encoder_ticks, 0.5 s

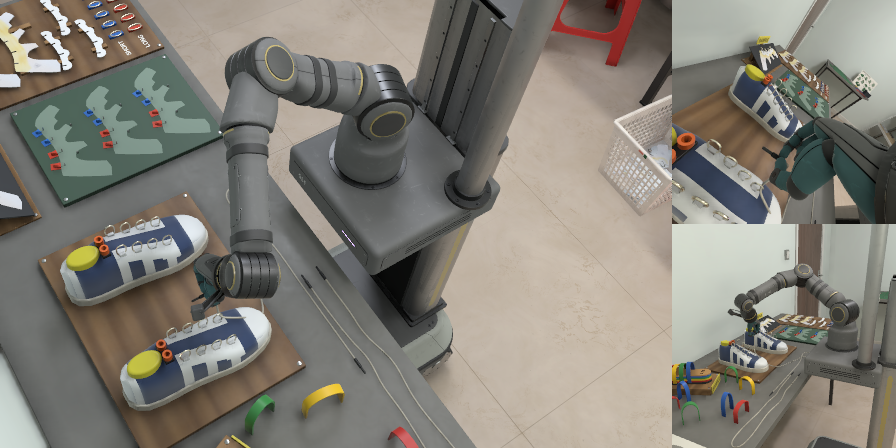R joints 19 54 68 95 109 -99 -18, 467 111 957, 13 4 -99, -10 -99 -5, 0, tips 15 32 90, 16 46 91, 6 37 54. Torso joints 574. Base. Camera 720 670 2103, -37 -41 -83, -82 56 9
2265,2661,2822,3133,3286,924,1846,0,15,32,90,16,46,91,6,37,54,574,0,0,2048

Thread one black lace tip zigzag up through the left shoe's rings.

2243,2590,2796,3301,3045,1014,1599,0,15,35,89,16,43,89,6,37,55,576,0,0,2048
